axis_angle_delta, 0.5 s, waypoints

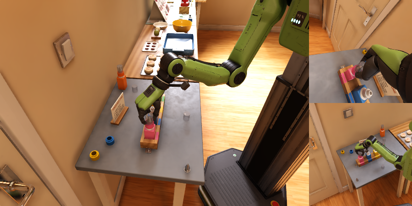R 582 -100 126, 1 0 -100, 99 17 1, 14, tips 15 26 124, 15 64 125, 7 45 62, -10 43 55. Base. Camera 738 396 657, -26 -71 -65, -93 36 -2

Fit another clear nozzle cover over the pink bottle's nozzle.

position: -0.1 0.0 -2.0; rotation: -0.27 0.87 0.42 0.9; gripper: 0.0; thumb: 0.2 2.2 -0.6; index: 0.3 -1.8 -0.6; middle: 0.0 0.0 0.0; ring: 0.0 -0.1 0.1
